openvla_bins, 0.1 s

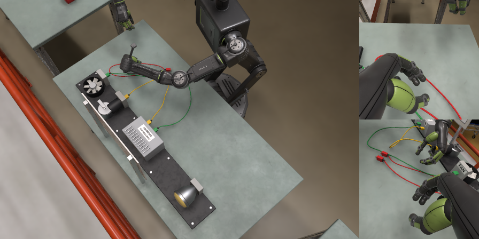R -282 -562 2042, 35 40 85, -4 91 -41, 25, tips 15 27 124, 24 66 125, 6 67 125, -10 40 66, -21 39 60. L -245 -339 1997, 53 1 85, 77 40 -49, 23, tips 15 -28 124, 24 -65 126, 7 -66 126, -10 -40 66, -21 -39 59. Base. Camera 1787, -3 -41 -91

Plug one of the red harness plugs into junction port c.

128 128 128 128 128 128 65 128 128 128 128 128 128 128 128 128 128 128 128 128 128 128 131 129 127 129 128 153 61 128 128 128 128 128 128 128 128 128 128 128 128 128 128 128 128 128 128
